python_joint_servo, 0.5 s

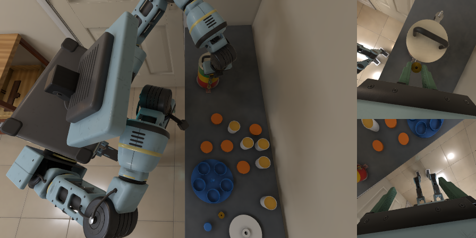R joints 141 4 -81 97 -65 97 -84, 361 57 294, 0 0 -100, 0 -100 0, 110. L joints -6 137 24 107 116 -83 159, 439 398 192, -19 29 -94, 83 55 0, 26. Torso joints 399. Base. Camera 521 -116 943, -18 30 -94, 93 37 -6
right.servo_j([2.470, 0.076, -1.413, 1.698, -1.127, 1.692, -1.459])
right.gripper.move(0.110)
left.servo_j([-0.102, 2.385, 0.420, 1.872, 2.020, -1.443, 2.771])
left.gripper.move(0.026)
torso.move(0.399)
base.move(0.000, 0.000, 0.000)

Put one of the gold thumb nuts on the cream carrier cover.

left.servo_j([-0.109, 2.385, 0.419, 1.875, 2.018, -1.435, 2.774])
left.gripper.move(0.037)
